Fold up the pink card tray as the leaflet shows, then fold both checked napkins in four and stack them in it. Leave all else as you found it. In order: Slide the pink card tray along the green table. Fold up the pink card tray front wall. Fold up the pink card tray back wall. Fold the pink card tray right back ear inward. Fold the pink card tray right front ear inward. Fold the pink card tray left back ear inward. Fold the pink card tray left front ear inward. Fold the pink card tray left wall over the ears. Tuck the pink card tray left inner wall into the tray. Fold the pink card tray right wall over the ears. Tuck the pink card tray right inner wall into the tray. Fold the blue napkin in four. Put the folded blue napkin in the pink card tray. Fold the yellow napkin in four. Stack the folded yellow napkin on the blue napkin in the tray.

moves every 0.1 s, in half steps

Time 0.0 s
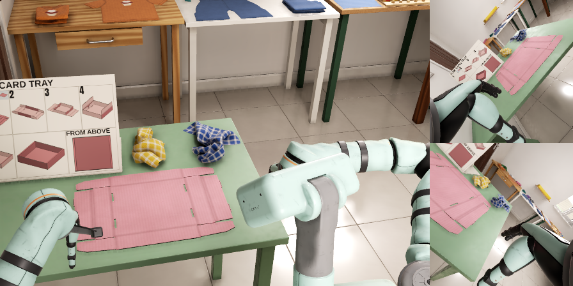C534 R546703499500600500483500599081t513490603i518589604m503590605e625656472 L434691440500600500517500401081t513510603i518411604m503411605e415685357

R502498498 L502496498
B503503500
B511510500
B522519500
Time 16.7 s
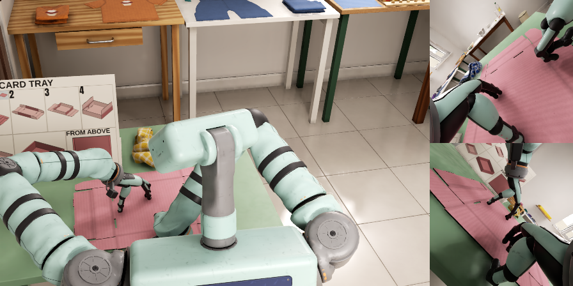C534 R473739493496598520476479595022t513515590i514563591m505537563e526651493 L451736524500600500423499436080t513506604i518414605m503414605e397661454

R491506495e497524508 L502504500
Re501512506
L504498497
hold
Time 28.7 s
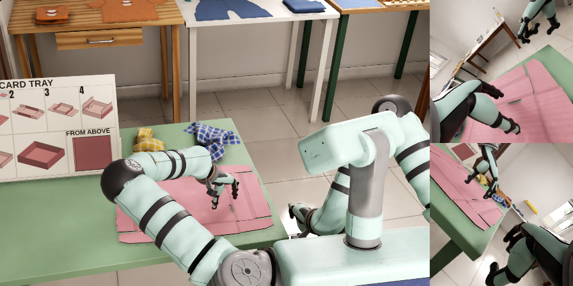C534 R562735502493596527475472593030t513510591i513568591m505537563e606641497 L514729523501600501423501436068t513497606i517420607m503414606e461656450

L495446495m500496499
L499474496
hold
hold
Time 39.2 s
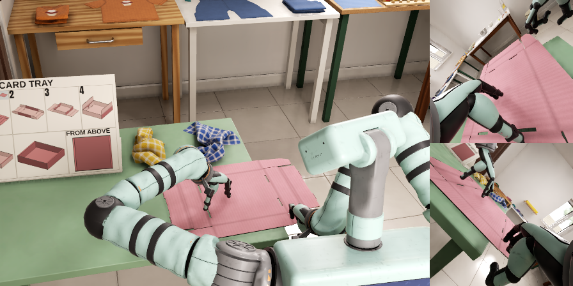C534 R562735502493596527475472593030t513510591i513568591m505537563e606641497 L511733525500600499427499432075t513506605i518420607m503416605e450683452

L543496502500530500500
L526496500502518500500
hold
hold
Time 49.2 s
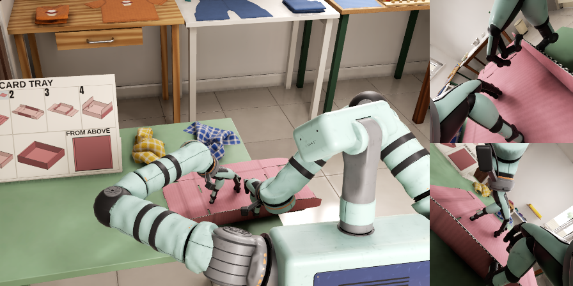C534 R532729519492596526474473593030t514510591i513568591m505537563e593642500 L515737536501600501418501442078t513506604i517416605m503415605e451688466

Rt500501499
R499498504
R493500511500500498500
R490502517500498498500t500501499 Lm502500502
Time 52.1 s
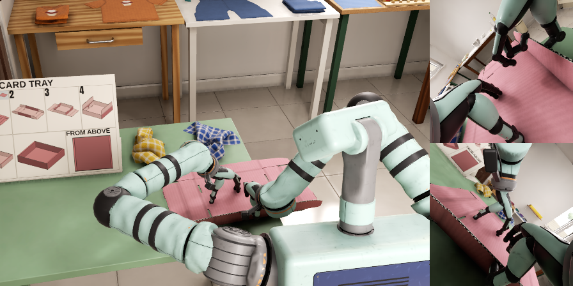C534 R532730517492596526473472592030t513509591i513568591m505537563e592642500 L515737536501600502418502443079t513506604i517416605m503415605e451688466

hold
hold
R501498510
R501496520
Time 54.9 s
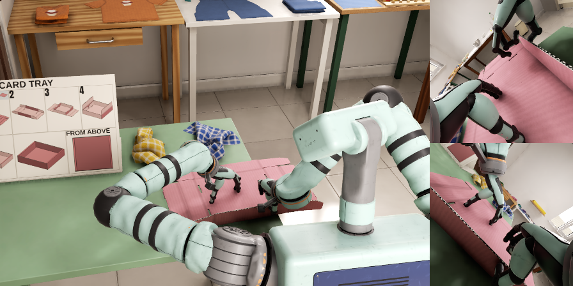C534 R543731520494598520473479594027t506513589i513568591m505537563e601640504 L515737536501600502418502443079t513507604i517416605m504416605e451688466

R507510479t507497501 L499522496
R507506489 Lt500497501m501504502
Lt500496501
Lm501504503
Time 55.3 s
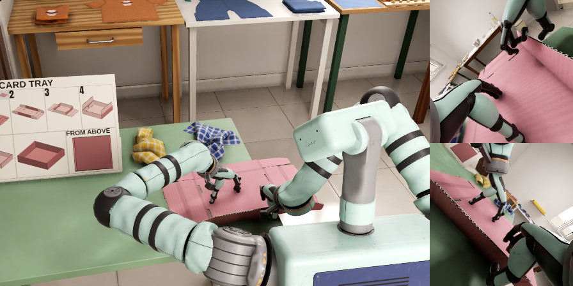C534 R544732517494598520473479594029t512511591i513568591m505537563e600640504 L515737536501600502418502443078t513507604i517416605m504416605e451688466

hold
R502494502
R511468507496498499500 Lm501504502
R523446517492498497500
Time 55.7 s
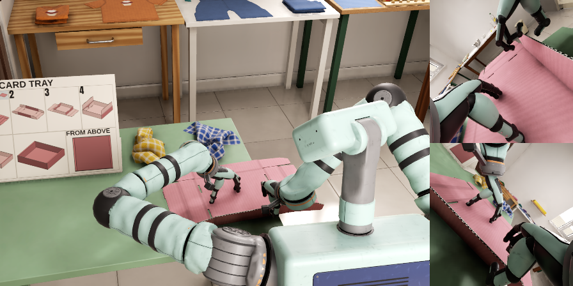C534 R545728518495598518472481594029t512510591i513568591m505537563e603638504 L515737536502600502418503443078t513506605i517416605m504415606e451688466

R528462541488500500500
R527488563484500504500 Lt499496501
R524500573483498506500
R523502576483498508500
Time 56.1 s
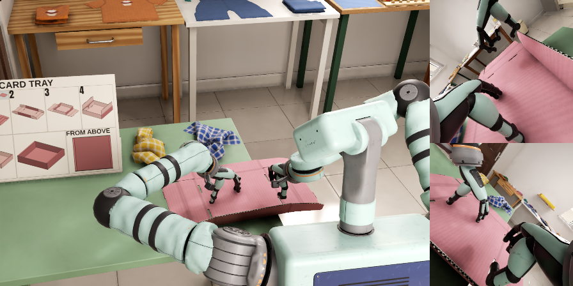C534 R551725531491599506471491595029t512510591i513568591m505537563e619638509 L515737536502600502418503443078t513506605i517416605m504416606e451688466

R508506576483500508500 Lm501503501
R493510578483502506500
R485512579483504506500 L499522496
R485512579483504506500
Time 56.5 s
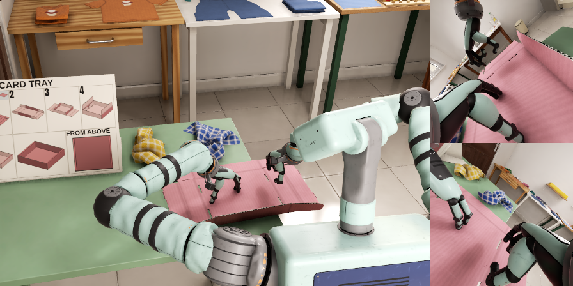C534 R550727546487599494473502596029t512510591i513568591m505537563e626646514 L515737536501600502418502443078t513506605i517416605m504416605e451688466

R485512579483502506500 Lt500496500
R485514579483502508500 Lm501503502
R483514579483502508500
R484514577485502506500
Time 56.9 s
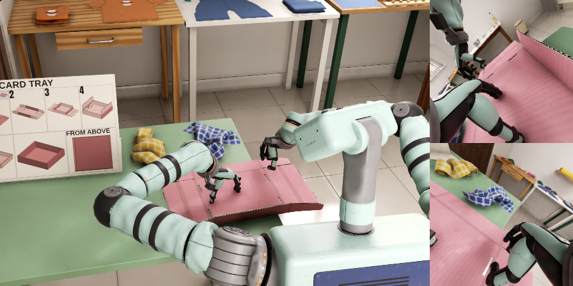C534 R546730565481596479474516595029t512510591i513568591m505537563e623658518 L515737536501600502418502443079t513507604i517416605m503416605e451688466

R484516563488502504500 Lt500495501
R485520549492502501500
R484522545494502499500
R485522540496500499500 Lt500494502
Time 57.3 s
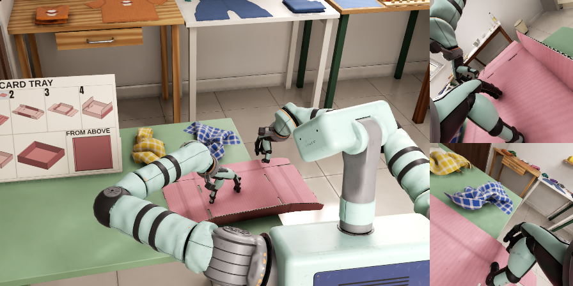C534 R543734577481594473475522594029t512510591i513568591m505537563e614670519 L515737536501600502418502443079t513507604i517416605m503415605e451688466

R491532523494500497500
R497538508490500497500
R498524500494500499500
R497508496
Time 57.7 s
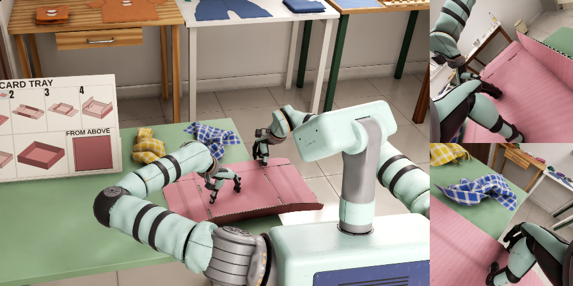C534 R542740579482593468475527593029t512510591i513568591m505537563e606679518 L515737536501600502418502443078t513506605i517416605m503415605e451688466

hold
hold
hold
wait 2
R504500497
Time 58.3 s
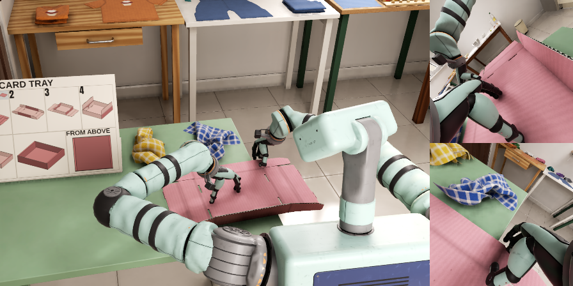C534 R542740579482593468475527593029t512510591i513568591m505537563e606679518 L515737536501600502418502443078t513506605i517416605m503415605e451688466

hold
R502498498
hold
hold
R505502495498500500500
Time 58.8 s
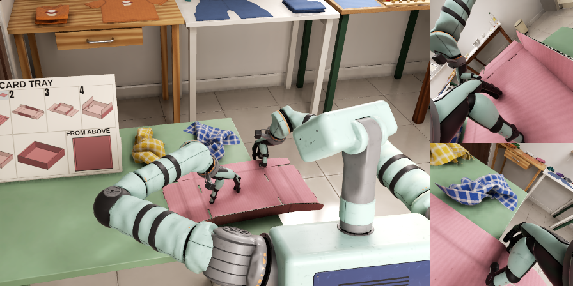C534 R542740579482593468475527593029t512510591i513568591m505537563e606679518 L515737536501600502418502443078t513506605i517416605m503415605e451688466

R509506491
R508504487
R507500481
R506492483
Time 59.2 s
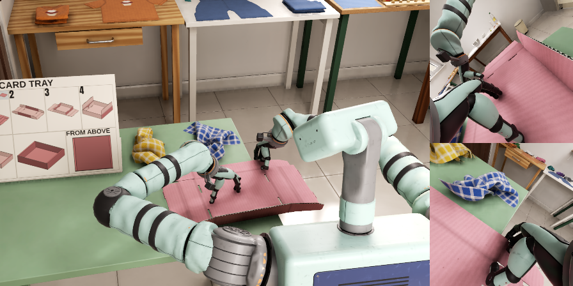C534 R543741575482593468475527593030t512510591i513569591m505537563e611677519 L515737536501600502418502443078t513506605i517416605m503415605e451688466

R502488488
R501484492i500498500
R499480494
R497478492i501496500m500499499 Lt500494500
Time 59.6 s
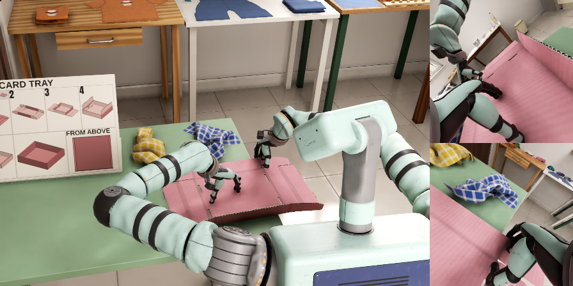C534 R543738574482593467476528593032t512510591i512573592m505537563e612674519 L515737536501600502418502443078t513506605i517416605m504416605e451688466

R493478491500500500500i501494499 Lm500503502
R486480490i501493499 L499520496
R482484488i501492498 Lt500493501
R482486488m500501501
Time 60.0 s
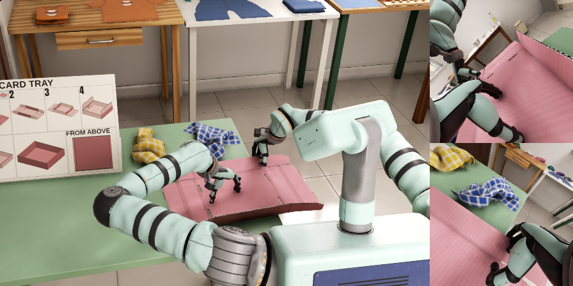C534 R541735572482593467476529593031t512510591i512572592m505536562e611672519 L515737536501600502418502443078t513506604i517416605m504415605e451688465

R480488489i501492498
R474488487i501491498 Lt500493502
R468488484i502490497
R465488483
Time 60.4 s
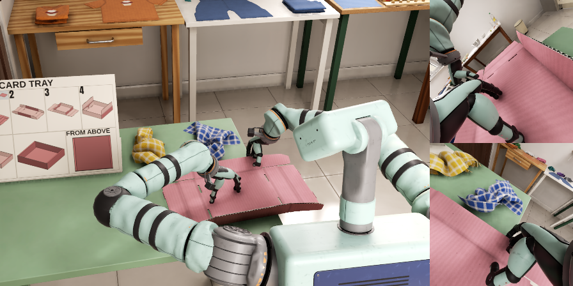C534 R535734570482593467476529593031t512510591i512572592m505536562e607671518 L515737536501600502418502443077t513506604i517416605m503417605e451688465

R465490483i502489496
R467490482 Lm500499502
R473490481i502488496 Lm500496502
R475490481i502487496 Lt498494501m500494502
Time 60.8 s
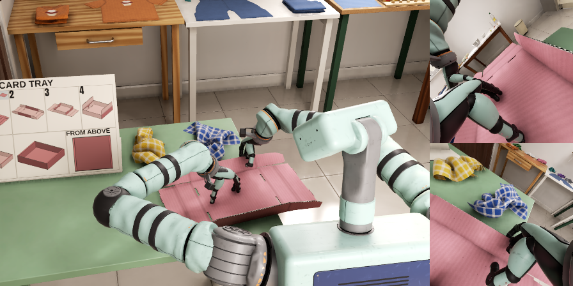C534 R530733568482593467477528593031t512510591i512573592m505536562e602672516 L515737536501600502418502443073t514505605i517416605m504424605e451687465

R477490483 Lm500490502
R484492486i502486495 Lm500489501
Ri503485495 Lm500487501
R493496493i503484495 Lm500485501
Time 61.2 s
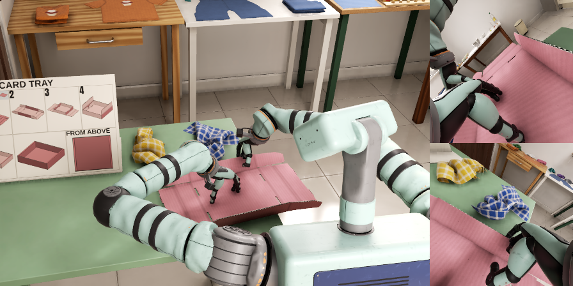C534 R528732567482593467477528593031t512510591i512572592m505536562e601671515 L515737536501600502418502443073t514505605i517416605m504423605e451687465

Rm499502502 Lt497495501m500484501
Ri503484495 Lm500482500
R495496495500496500500i503483494 Lt497496501m500480500
R498496498499494494500 Lm500479499
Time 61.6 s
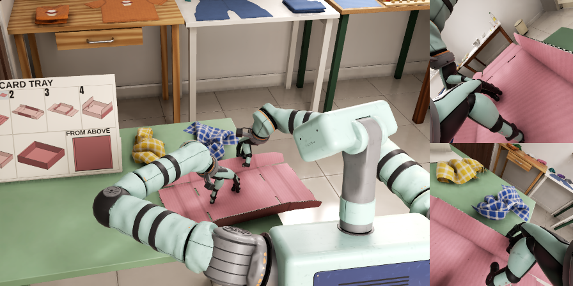C534 R528732567483593467477529593031t512510591i512572591m505536561e600671515 L515736536501600502418502443072t513504605i517416605m504422606e451687465

R500492502499490490500i503482494 L504520497m500478499
R502488498499486490500m500503503 Lt497498500m500478498
R505484489499486492500i503483493 Lm500484497
R504486485499490496500m500502502 Lm500494498
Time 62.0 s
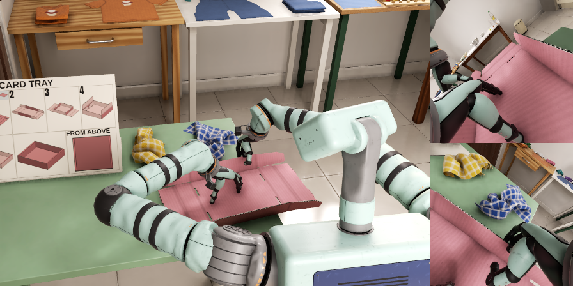C534 R529731566492593465472532590026t512510591i514561589m505538563e596672513 L515737536500600500418500443081t512506605i517416605m503400603e451687466

R502488484i502492496m500501502 Lm500506501
R502490484502496500500i501495498m500499500 Lt498497501m500514502
R502492486i500497499 Lm500514502
R502494486498498502500i500498500 Lm500513501
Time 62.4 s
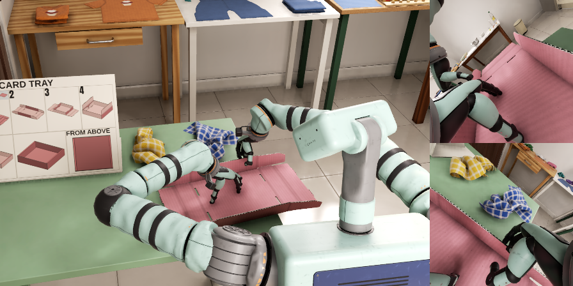C534 R529729564493594465470531590026t512510591i514561588m505538564e598669514 L516737536501600500418501443081t512506605i517416605m503407604e451687466

R500496482i500500501m500499499 L498516498i501500500m500513501
R497496480499498504500i500500501 Lm500513501
R498498482499498504500i500500501 L498518498m500512502
R500500488498500502500i500500501 Li501499501m500512502
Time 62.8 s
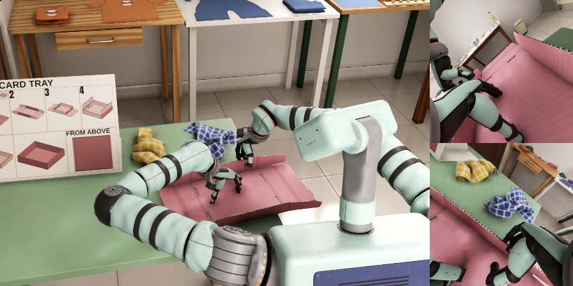C534 R529729561491593464468531590028t512510591i513566590m505537563e601667515 L516737536501600501418501443080t512506605i517417605m503412604e451688466

Ri500500501 Lm500512502
R499500496i500499501 Lt499496500i501499500
Ri500499501 Lm500513502
Ri500499501
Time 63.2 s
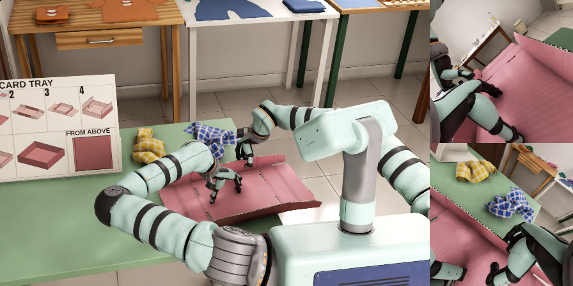C534 R529728561491593464468531590029t512510591i513568591m505537563e602667515 L516737536501600501418501443081t512507604i518416606m503412604e451688466

Lt499494501m500514503
Lm500515503
Li500499500
R501502496i500498500 Lt499493502m500516502
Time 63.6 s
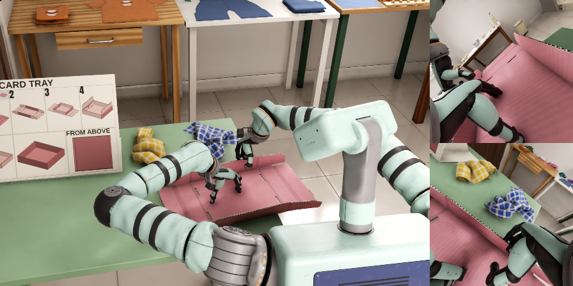C534 R528729561491593464468531590030t512510591i513569592m505537563e602667515 L516737536502600502418502443081t512507604i518415605m503413605e451688466

R501502492
R502502488502500502500 Li500501500m500517502
R502504486 Lt499492502
R502504486i500496500
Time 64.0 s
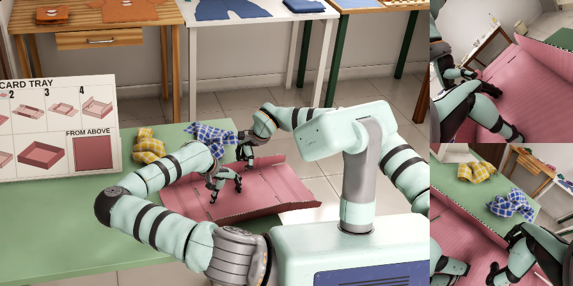C534 R529729559490593466468529590031t512510591i513571592m505537563e604666515 L516737536502600502418502443080t512507604i518416606m503413605e451688466

R504504485i500495500 Lm500517502
R504504483 Lm500518501
R504504483 Lt499492501
R504506485i500494500
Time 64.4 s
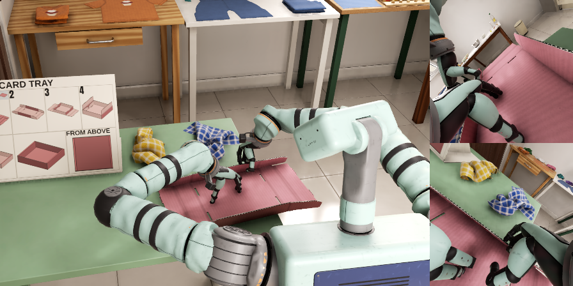C534 R530729557490593466468529590031t512510591i513571592m505537563e606664516 L516737536502600502418502443080t512507604i518416605m503414605e451688466

R504506487 Lm500519501
R504506485i501494499 Lt500491502
R502506488i501494499
R502506488i501493499 Lm500520501
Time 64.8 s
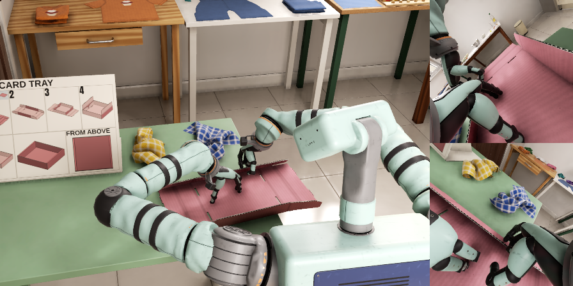C534 R530730555490593466468530590030t512510591i513569591m505537563e607663516 L516737536502600502418502443080t512507604i518416605m503414605e451688466

R504508487 Lt500490502
R504508487
R503508490 Lm501520500
hold
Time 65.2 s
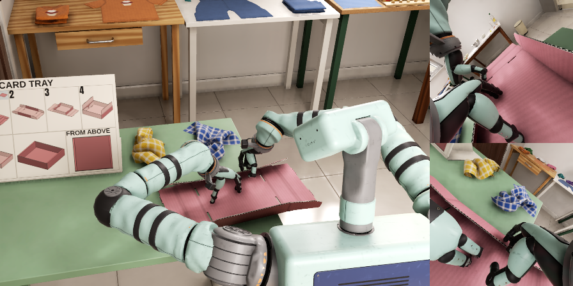C534 R531732553490594466468529590030t512510591i513569591m505537563e608663516 L516737536502600502418502443078t513506604i518416605m504416605e451688466

Ri500494500 Lm500520500
hold
hold
R499496506500500500500 Lm500516501
R497488519502500500500
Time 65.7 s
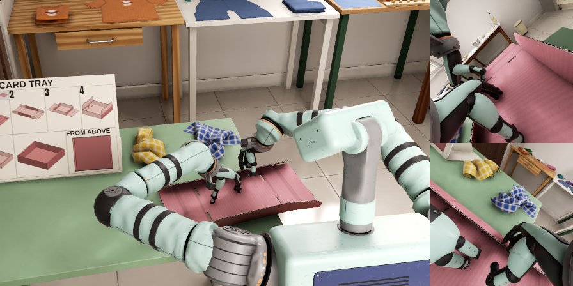C534 R531731555490594467468528590028t512510591i513566591m505537563e608663516 L516737536501600502418502443077t512506604i518416605m503417605e451688466

R496486529504500501500
R495490537506500503500 Lm500515502
R497500539508500503500i499499500
R499506538508500503500i499500500
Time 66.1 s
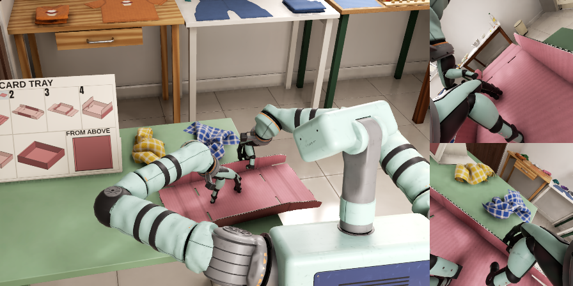C534 R530730563488595472467523592027t512510591i513564591m505537563e606665516 L516737536501600502418502443076t512505605i518416605m503417605e451688466

R503502536508500503500i499501501 Lm500514501
R508494531511500505500i499503500
R522482525511500505500i499504500 Lm500513501
R536474523511500505500i500503500
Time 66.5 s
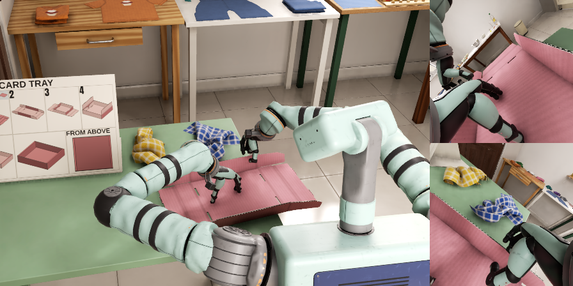C534 R533727569485597479466515593029t512510591i513567591m505537563e608666517 L516737536502600502418502443076t512505605i518416605m503417605e451688466

R540470525511500505500
R540470525511500505500 Lt501492501m500512501
R540470525510500503500
R540472525510500503500 Lt501493501m500511501
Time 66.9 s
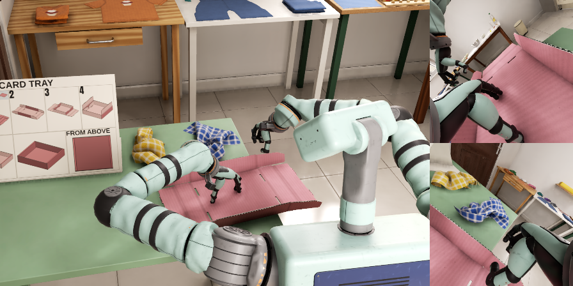C534 R542721575482598488466506594029t512510591i513568592m505537563e617661518 L516737536501600502418502443076t512505604i518416605m503417605e451688466

R536484527513500504500
R530494530513500506500 Lm500510501
R530498530513502506500
R528500526513500504500e518498501
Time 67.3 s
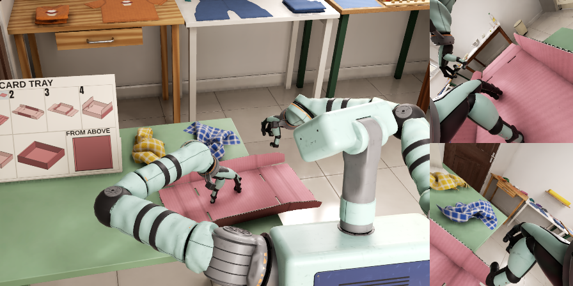C534 R549719582478598498466495594029t512510591i513568592m505537563e625660519 L516737536501600502418502443076t512505604i518416605m503417605e451688466

R516500516508500503500e508496499 Lm500509502
Re500504502
hold
Lm500508502
R500500500
Lt501494502
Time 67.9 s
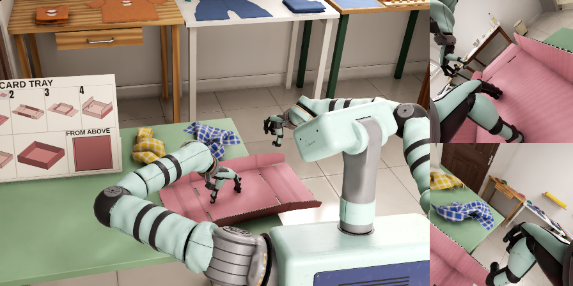C534 R550719583477597500467492594029t512510591i513568592m505537563e626659519 L516737536501600502418502443076t512505604i518416605m504417605e451688466

hold
R498500502 Lt501495501m500507502
hold
hold
